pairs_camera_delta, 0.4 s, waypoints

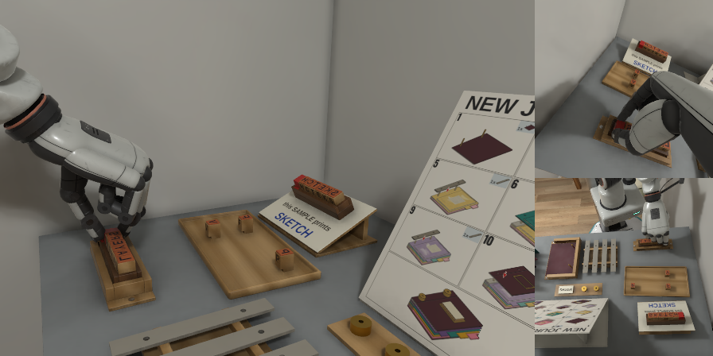R -234 75 627, -12 88 47, 90 -10 41, 6, tips 22 46 176, 24 82 177, 9 64 89, -15 61 79, -31 59 72. Base. Camera 295, 2 -96 -27

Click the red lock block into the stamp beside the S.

position x=+1 y=-5 z=-1 rotation rx=-0.1 ry=-0.2 rz=-0.2 grip=-6 thumb thumb_x=+4 thumb_y=+40 thumb_z=-17 index index_x=+5 index_y=-38 index_z=-19 middle middle_x=+0 middle_y=+0 middle_z=+0 ring ring_x=+0 ring_y=+1 ring_z=+0 little little_x=+1 little_y=-1 little_z=+0 | base forward=+0 left=+0 turn_left=+0.0
